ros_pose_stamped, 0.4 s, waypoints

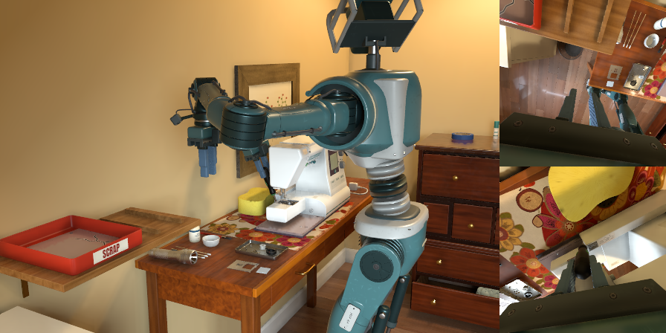R 519 -300 943, -29 -15 -94, -17 -96 21, 25. L 358 328 1095, 1 -1 -100, 1 -100 1, 24. Base. Camera -365 1397 1382, 48 -85 -21, -87 -49 -2
right_pose: {position: {x: 0.5186, y: -0.3005, z: 0.9434}, orientation: {x: 0.981, y: -0.100, z: -0.139, w: 0.092}}
right_gripper: {position: 0.0253}
left_pose: {position: {x: 0.3582, y: 0.3280, z: 1.0952}, orientation: {x: 1.000, y: 0.003, z: 0.003, w: 0.003}}
left_gripper: {position: 0.0243}
base: {forward: 0.0000, left: 0.0000, turn_left: 0.000}

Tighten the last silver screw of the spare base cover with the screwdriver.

right_pose: {position: {x: 0.5173, y: -0.3027, z: 0.9414}, orientation: {x: 0.839, y: -0.518, z: -0.084, w: 0.141}}
right_gripper: {position: 0.0003}
left_pose: {position: {x: 0.3583, y: 0.3275, z: 1.0950}, orientation: {x: 1.000, y: 0.003, z: 0.003, w: 0.002}}
left_gripper: {position: 0.0248}
base: {forward: -0.0002, left: -0.0001, turn_left: 0.000}
